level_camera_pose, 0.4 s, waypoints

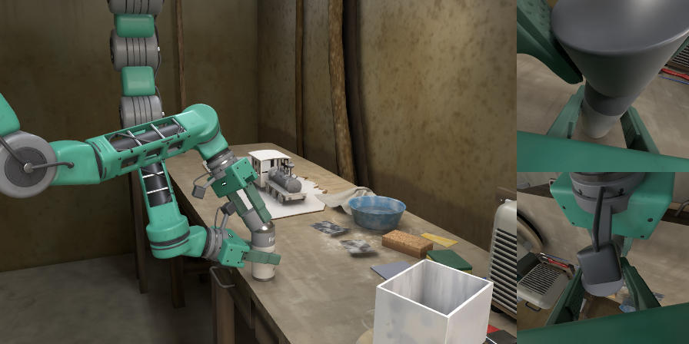R 0 372 958, 52 85 -13, -55 45 70, 53. L 28 452 963, 86 35 38, 40 0 -91, 51. Base. Camera 502, 0 26 97, 100 0 0
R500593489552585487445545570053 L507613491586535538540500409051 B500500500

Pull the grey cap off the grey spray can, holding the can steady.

R500591489547588489442540571044 L507613491586534538540500409042
